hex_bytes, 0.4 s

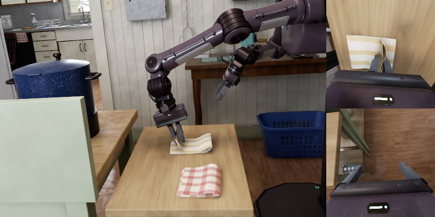R 226 430 1571, -56 83 6, 11 0 99, 110. L 22 474 1157, 27 96 -3, -96 27 10, 13. Camera 1224, -2 29 96, 100 8 0

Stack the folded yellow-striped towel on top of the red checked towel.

8007FF8008008008000007FF84F6FF75F8088019C9
